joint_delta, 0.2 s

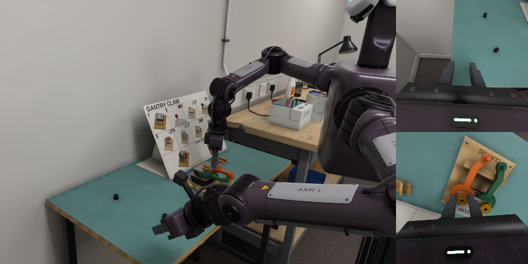R joints 101 33 -113 100 -72 5 145, 477 -144 85, 0 0 -100, -19 98 -1, 25. L joints 97 99 -124 125 -17 -12 -101, 483 320 115, 71 -27 -65, -36 -93 0, 32. Torso joints 738. Base. Camera 229 920 604, 27 -90 -35, -95 -31 6

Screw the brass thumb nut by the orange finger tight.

R497503504500498499521515 L500499500500501500500500 B500500500
